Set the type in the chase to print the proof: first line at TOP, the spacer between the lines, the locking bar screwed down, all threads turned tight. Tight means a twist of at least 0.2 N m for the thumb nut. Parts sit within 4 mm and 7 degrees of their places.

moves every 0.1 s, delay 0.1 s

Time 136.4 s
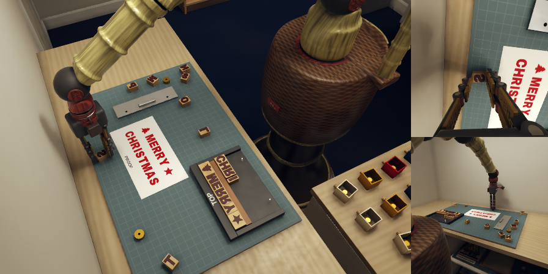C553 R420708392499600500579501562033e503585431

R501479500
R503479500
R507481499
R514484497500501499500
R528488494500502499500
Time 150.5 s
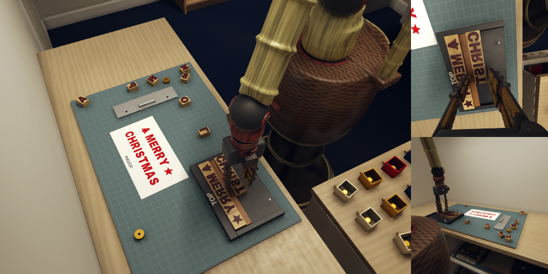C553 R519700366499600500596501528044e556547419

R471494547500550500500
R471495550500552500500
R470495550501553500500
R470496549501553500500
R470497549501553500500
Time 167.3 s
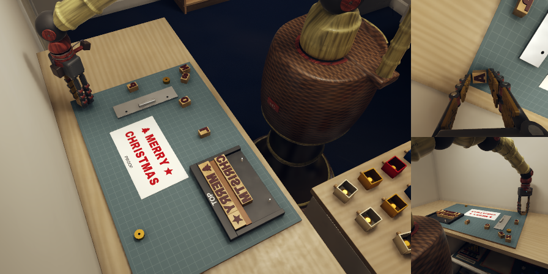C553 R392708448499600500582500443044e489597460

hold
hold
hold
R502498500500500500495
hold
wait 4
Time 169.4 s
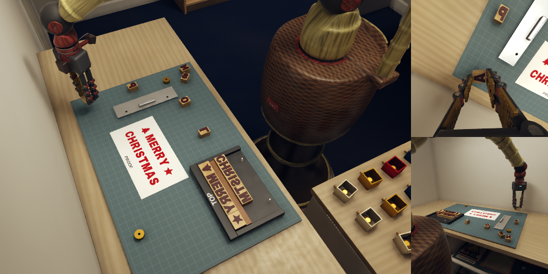C553 R404697440499600500587501450033e496581457

R551493464500489499500
R551495464499489499500
R551495464499489499500
R550495464500489499500
R550495463500489499500
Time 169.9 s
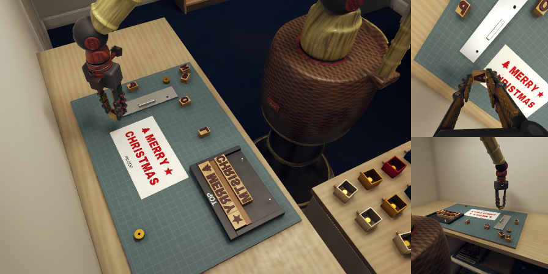C553 R430695421499600500595501469033e511564448

R551496463500488499500
R551497464500488499500
R551497464500489499500
R550497464499489499500
R550498464499489499500
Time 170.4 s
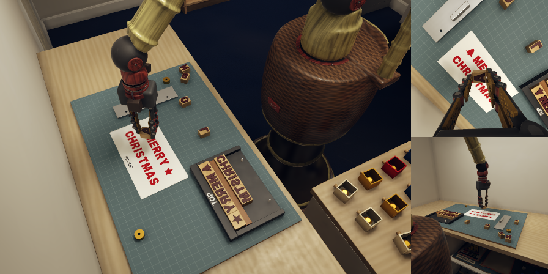C553 R457694401499600501599501489033e525555438

R550499465499489499500
R550499465500489499500
R549499465500489500500
R549499464499489500500
R550500465499488499500
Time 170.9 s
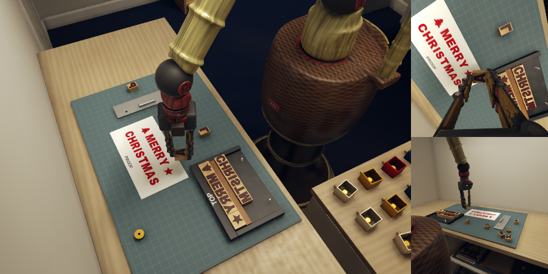C553 R483694382498600501600502510033e539549429

R549500465499488499500
R549501465499489499500
R549501464499489499500
R549502464499489499500
R548502465499489499500
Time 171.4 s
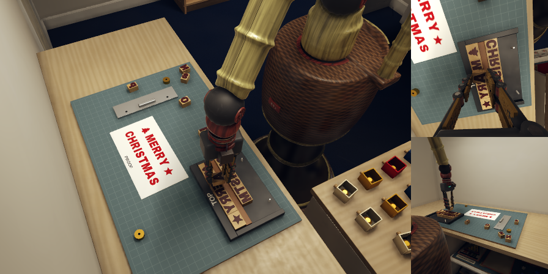C553 R510695363499600500595501531033e552548420

R544503468499490499500
R538503473499491499500
R527505481500494499500
R516506489500496499500
R507504495
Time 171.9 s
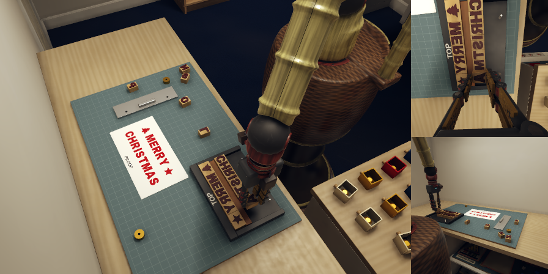C553 R529698349499600500590500545033e561550411

Re498500493
hold
hold
R500499503
R500501503500500501500
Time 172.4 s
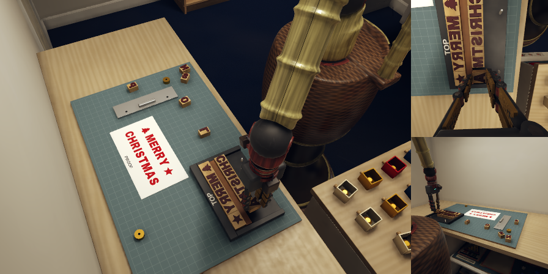C553 R530699348500600500589500546033e561550409

R500505503
R500508502
R500510501
R500509501
R499506501
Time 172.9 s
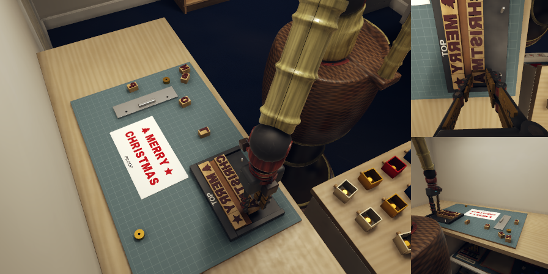C553 R530704349499600500589501546033e561552408

R498503502
R498501502
R498500502499500500510
R498499502499500500507
R499498502500500500500
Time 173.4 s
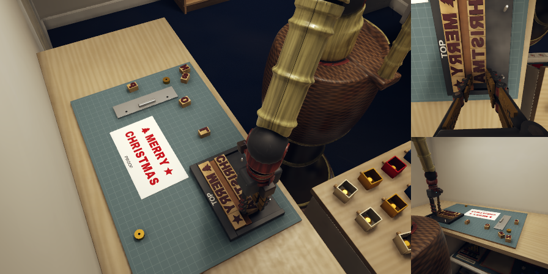C553 R529706349499600499589501546033e560554407

hold
hold
hold
R501498501
hold
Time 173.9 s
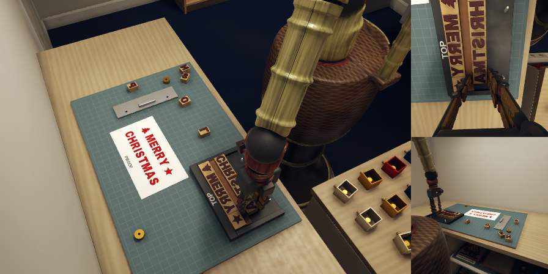C553 R529706349499600500589501546040e559554407

hold
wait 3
R500498502
R499498503
hold
hold
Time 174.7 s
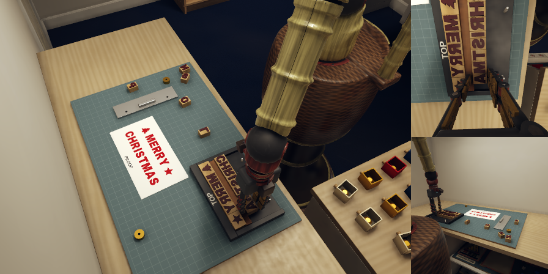C553 R529706349499600500589501546040e559554407

hold
R501491501
R500484502500500500504
R498482507500503500500
R495486516500508500500
R490490529500516500500
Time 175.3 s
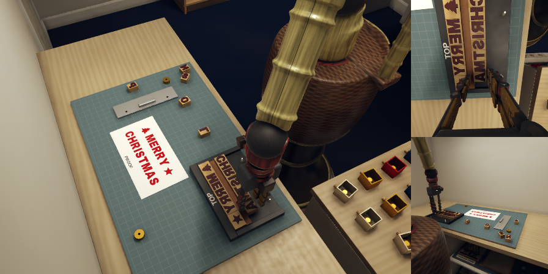C553 R528701350499600500590501544040e560551409

R485492541500523500500
R481493553500529500500
R479494559500532500500
R478495562500534500500
R478496562501535500500
